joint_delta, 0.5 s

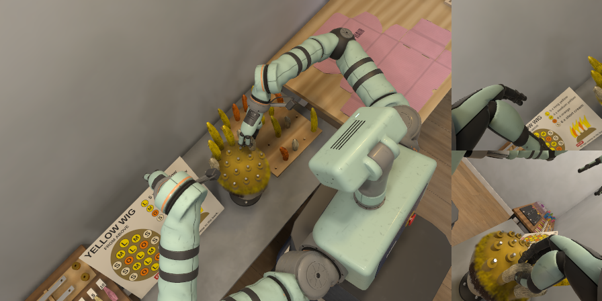R joints 92 53 -51 114 127 -80 17, 411 -4 335, -1 6 -100, 3 100 6, 12, tips 12 28 103, 20 51 104, 5 54 104. L joints 131 92 -66 108 146 -124 92, 417 275 540, 0 0 -100, -100 0 0, 81, tips 13 10 103, 18 -89 104, 3 -90 105. Torso joints 190. Base. Camera 93 340 1302, 34 -26 -91, -78 -61 -12

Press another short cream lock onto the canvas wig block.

R503500497497506496501488t503521491i498490496m500487495 L502497500495501497500500 T499 B500500500
